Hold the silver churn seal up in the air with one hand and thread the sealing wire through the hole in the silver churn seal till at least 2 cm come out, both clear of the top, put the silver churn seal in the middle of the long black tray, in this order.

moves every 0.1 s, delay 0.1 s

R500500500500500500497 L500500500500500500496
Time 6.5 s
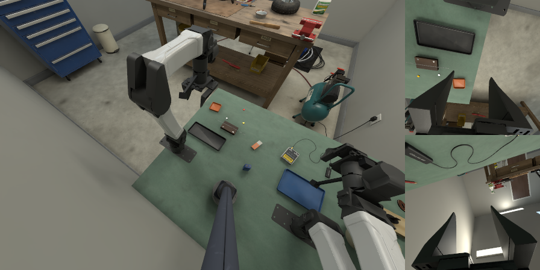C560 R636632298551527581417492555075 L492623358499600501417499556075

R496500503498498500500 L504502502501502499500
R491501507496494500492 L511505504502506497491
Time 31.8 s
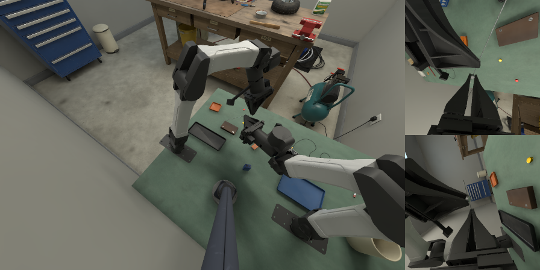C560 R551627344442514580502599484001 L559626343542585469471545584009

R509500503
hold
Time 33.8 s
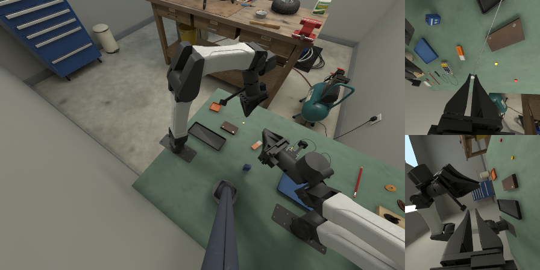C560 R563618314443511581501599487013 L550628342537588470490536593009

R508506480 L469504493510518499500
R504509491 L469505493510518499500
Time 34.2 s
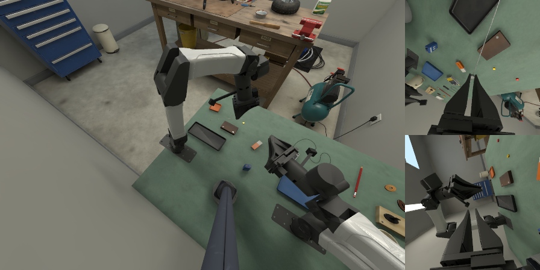C560 R565617309442512581501599486013 L539630339532591473513524596009

L469505493510518499500
L469504493510518499500
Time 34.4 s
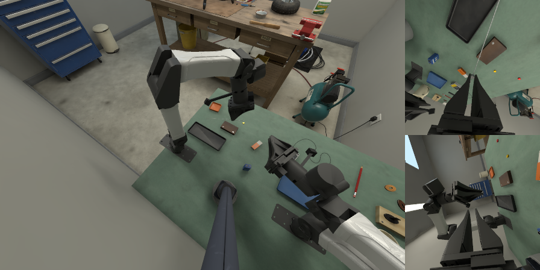C560 R565617309442512581501599486013 L534631338530592475525517595009

L470505493510518500500
L471506493509518500500
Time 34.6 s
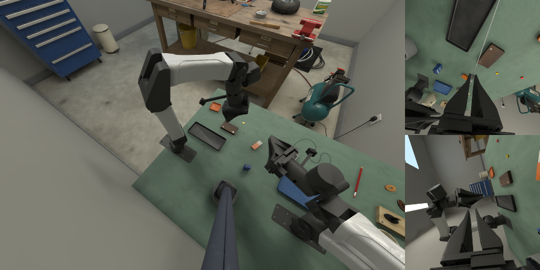C560 R565617309442512581501599486013 L529632337528593478536511593009

L470509494509518500500
L472511494509517500500
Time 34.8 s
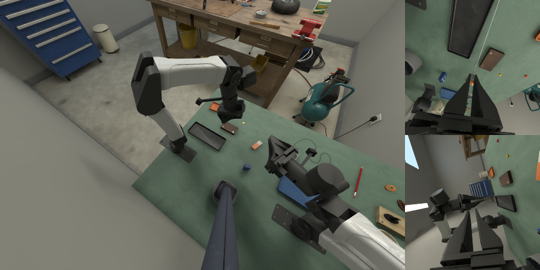C560 R565617309443512581501599486013 L525633336527594479544507589009

L474514494507512500500
L477515495505507500500
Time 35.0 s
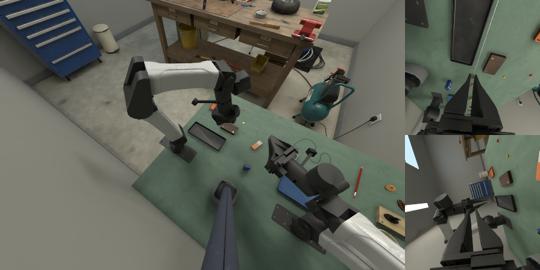C560 R565617309442512581501599486013 L518636334524595482555502584009

L481518497
L484520498
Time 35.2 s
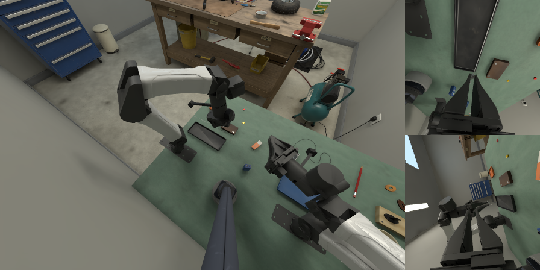C560 R565617309443512581501599486013 L514639334524596483556501583009

L485522498
L485523499
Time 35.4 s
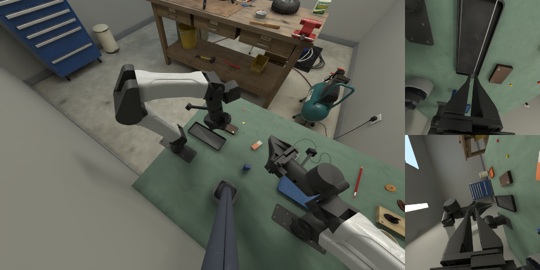C560 R565617309442512581501599486013 L511643333524596483557501582009

L487520500
L490516501
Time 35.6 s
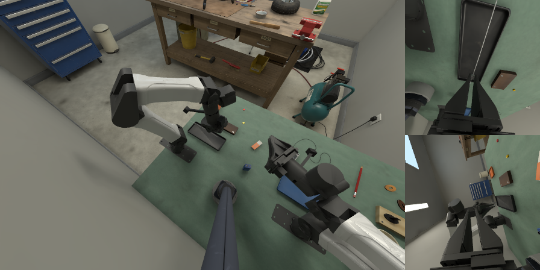C560 R565617309442512581501599486013 L508647332523596483557501582009

L495510501
hold
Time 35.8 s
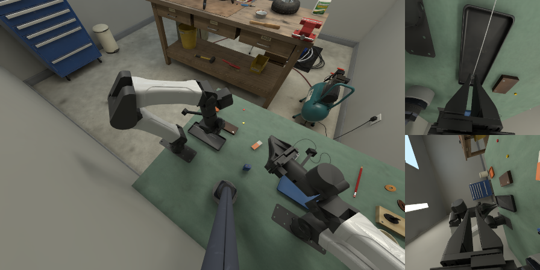C560 R565617309442512581501599486013 L507649332524596483557501582009

hold
hold
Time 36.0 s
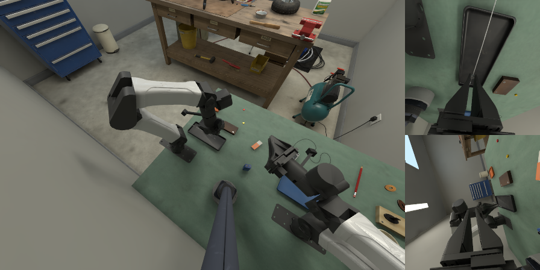C560 R565617309442512581501599486013 L507649332524596483557501582009

L499507503500500498500
L499513504
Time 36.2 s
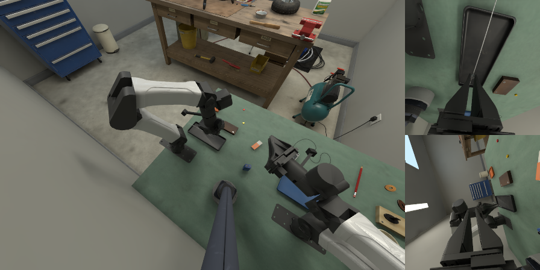C560 R565617309442512581501599486013 L507650332524596483557500582009

L498519504499500498500
L499521504
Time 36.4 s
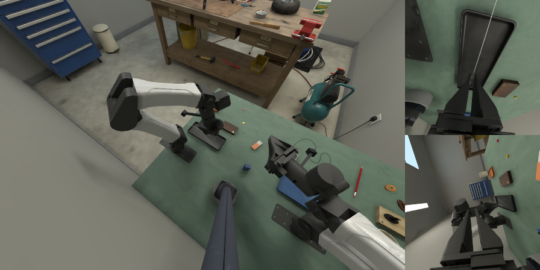C560 R565617309442512581501599486013 L506653333525595483557500582009

L499520502498500499500
L499516499
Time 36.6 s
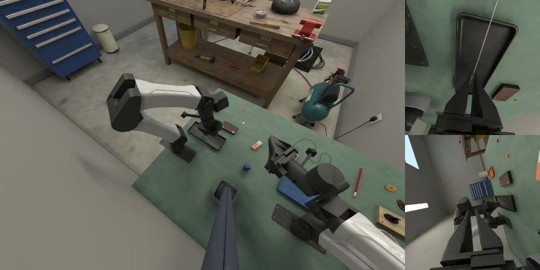C560 R565617309442512581501599486013 L506657334526595483556500583009

L498513499
L498511499
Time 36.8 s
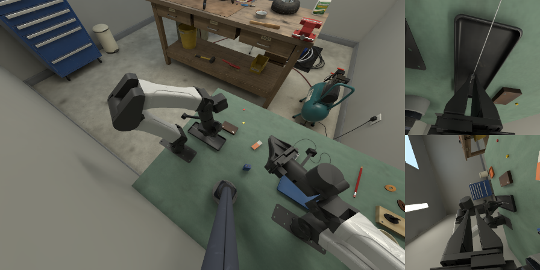C560 R565617309442512581501599486013 L506659334526595482556500583009

hold
L499507499499501501500
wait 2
L500502499
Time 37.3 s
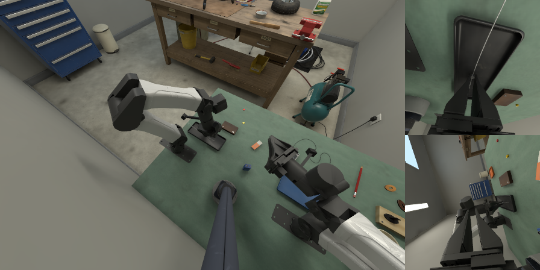C560 R565617309442512581501599486013 L506659334526595482556500583009

L500498499500500500507
hold
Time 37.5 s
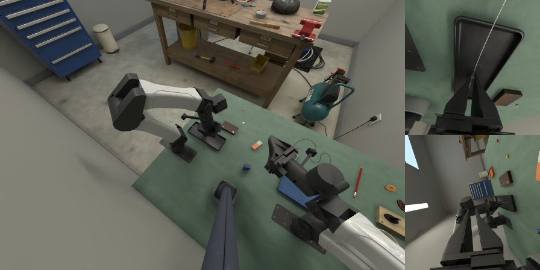C560 R565617309442512581501599486013 L506659334526595482556500583016

L500497500
L500492500
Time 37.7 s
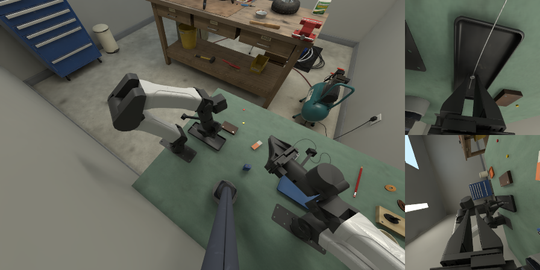C560 R565617309442512581501599486013 L505659334525595482556501583016

L501486500
L502476501
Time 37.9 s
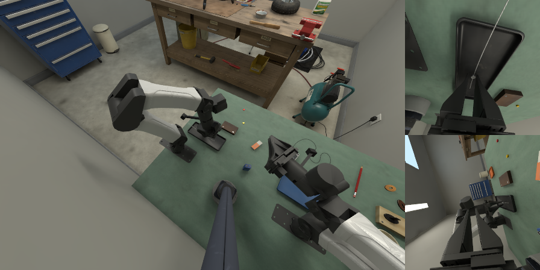C560 R565617309442512581501599486013 L505658333525595482556501583016

L501468503501500499509
L498460504
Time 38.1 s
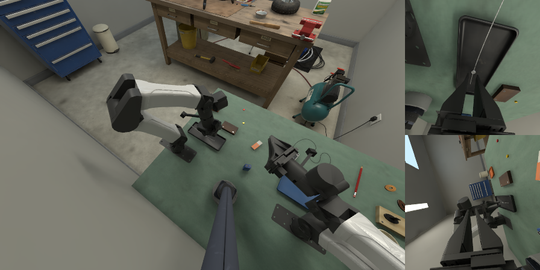C560 R565617309442512581501599486013 L505652334525595482556501583024

L494456505500500499506
L493458505500500499500
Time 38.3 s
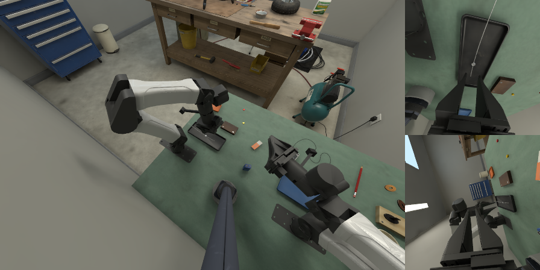C560 R565617309442512581501599486013 L505646335525595482556501583030

L494464503
L496477501
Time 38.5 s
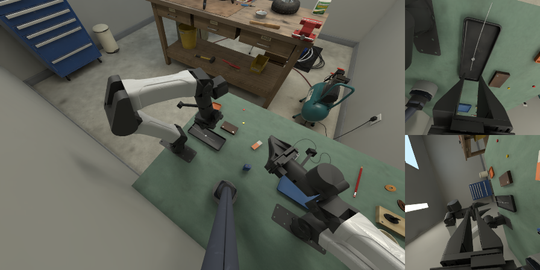C560 R565617309442512581501599486013 L503637336525595482556501583030

hold
hold
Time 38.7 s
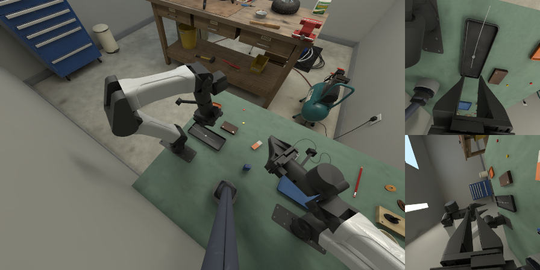C560 R565617309442512581501599486013 L502635336524595482556501583030

hold
hold
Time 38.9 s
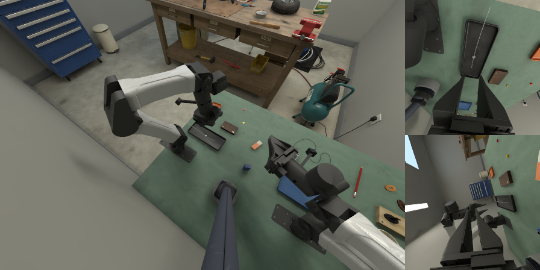C560 R565617309442512581501599486013 L502635336524595482556501583030

hold
hold
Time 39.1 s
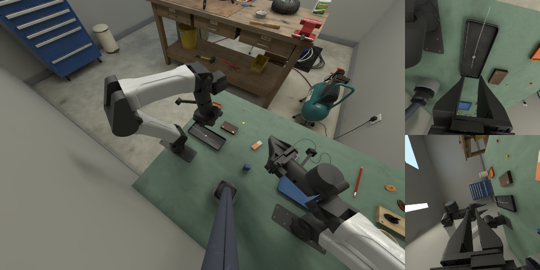C560 R565617309442512581501599486013 L502635336524595482556501583030

hold
hold
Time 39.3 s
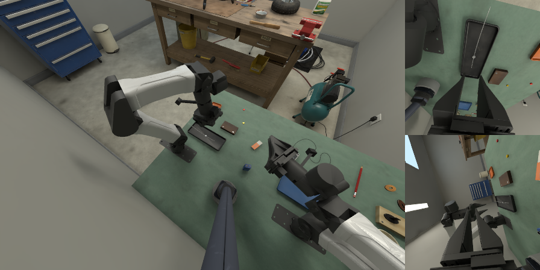C560 R565617309442512581501599486013 L502635336524595482556501583030

hold
hold
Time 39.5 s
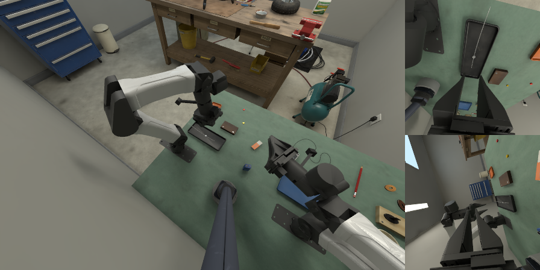C560 R565617309442512581501599486013 L502635336524595482556501583030

done
